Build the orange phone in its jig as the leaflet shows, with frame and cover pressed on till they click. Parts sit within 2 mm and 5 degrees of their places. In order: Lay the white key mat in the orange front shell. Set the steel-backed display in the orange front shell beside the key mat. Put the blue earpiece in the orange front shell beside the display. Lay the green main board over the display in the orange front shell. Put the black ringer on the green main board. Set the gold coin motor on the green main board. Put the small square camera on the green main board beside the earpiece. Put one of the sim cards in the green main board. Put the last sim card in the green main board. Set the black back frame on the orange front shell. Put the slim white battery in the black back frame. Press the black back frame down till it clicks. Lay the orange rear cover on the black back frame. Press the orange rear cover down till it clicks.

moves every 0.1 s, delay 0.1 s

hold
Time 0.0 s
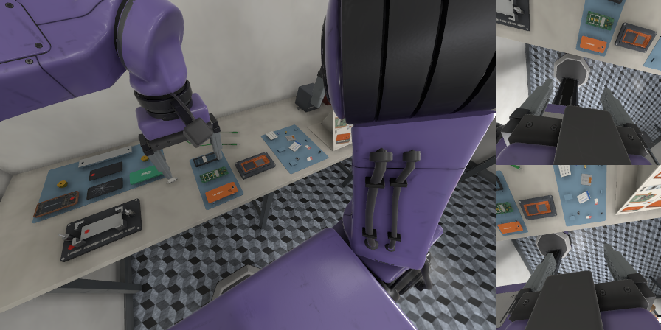C552 R555564359500600500588500547094e523508281 L470568304500600500588500547094e411520246 E472552

Re505498498
Re513494495
Re517492494
hold
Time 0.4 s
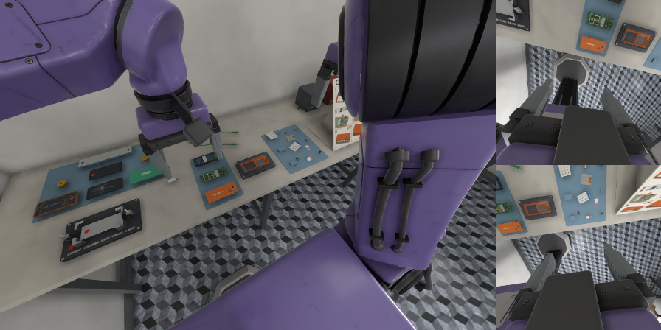C552 R555564359500600500588500547094e527506280 L470568304500600500588500547094e411520246 E472552

hold
hold
hold
B497500501
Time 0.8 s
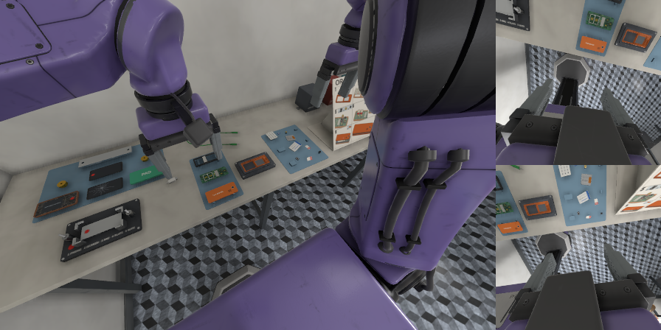C552 R555564359500600500588500547094e528506280 L470568304500600500588500547094e411520246 E472552

B488500506
B473500514
B458499521
B448499525
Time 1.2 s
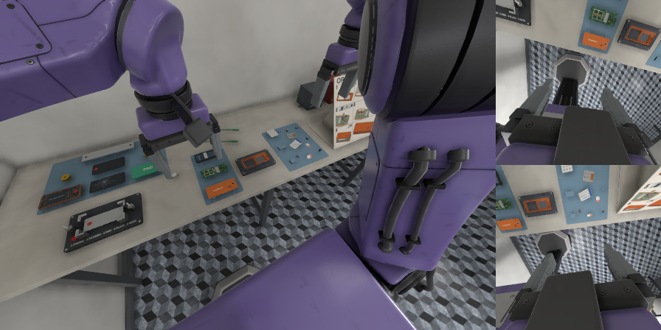C552 R555564359500600499588500547094e527506281 L470568304500600500588500547094e410520248 E472552

R501497494 B446499526
L501499498 B450499524
B459499521
B472499513
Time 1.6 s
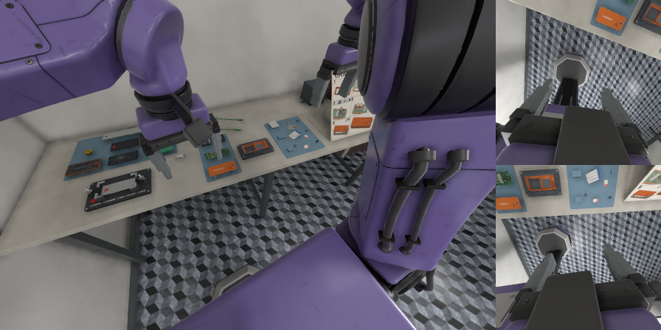C552 R555564359500600500588500547094e527506281 L470568305500600501588500547094e410520247 E472552

R499502504 B488500505
R499501503 B498500495
B502500485
B501500475
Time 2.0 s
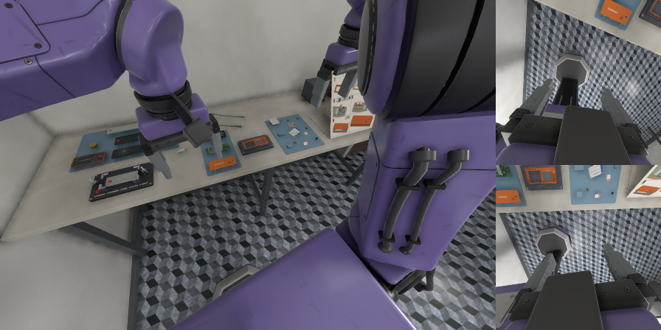C552 R555564359500600500588500547094e528506279 L470568304500600500588500547094e411520245 E472552

R503500499 B500500465
L503499498 B499500457
B499500449
R501500500 B500500441
